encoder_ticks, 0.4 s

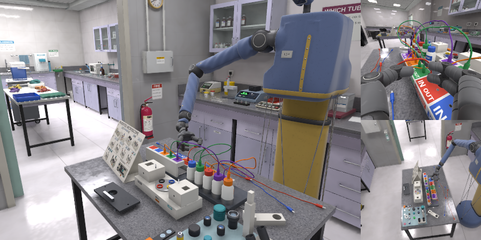R joints 5 71 -54 97 10 37 140, 612 -384 137, 55 82 -18, 83 -56 -4, 29, tips 0 -26 158, 15 25 160, -15 25 160. Torso joints 918. Base. Camera 1669 499 690, -71 -65 -27, -68 74 -1
2109,2853,1438,3154,2159,2469,3644,29,0,-26,158,15,25,160,-15,25,160,918,0,0,2048

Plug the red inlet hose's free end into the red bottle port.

2272,2891,1367,3151,1874,2557,3509,29,0,-26,158,15,25,160,-15,25,160,918,0,0,2048
